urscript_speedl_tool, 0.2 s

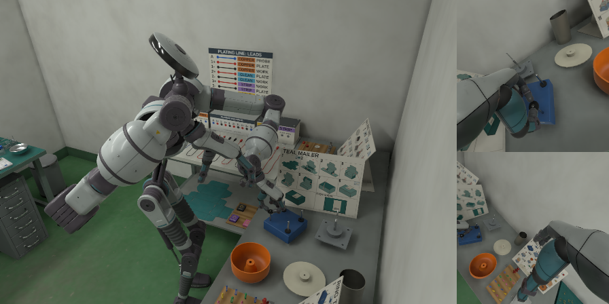R -28 553 789, 1 100 0, 99 -1 -11, 119, tips 21 -14 152, 30 130 154, 6 130 155. L 168 1015 1172, 0 100 0, -93 0 36, 9, tips 25 -37 134, 27 -76 136, 9 -55 78. Base. Camera 1127, -2 51 86, 100 3 0

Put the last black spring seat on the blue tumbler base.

speedl(in_tool([0.000, 0.000, 0.000, 0.00, 0.00, 0.00]), a=5) # right
rq_move(0) # right
set_thumb([0.000, 0.000, 0.000]) # right
set_index([0.000, 0.000, 0.000]) # right
set_middle([0.000, 0.000, 0.000]) # right
speedl(in_tool([0.001, 0.001, 0.006, 0.00, 0.00, 0.00]), a=5) # left
rq_move(255) # left
set_thumb([0.000, 0.000, 0.000]) # left
set_index([0.000, 0.000, 0.000]) # left
set_middle([0.000, 0.000, 0.000]) # left
set_base([0.000, 0.000, 0.00])
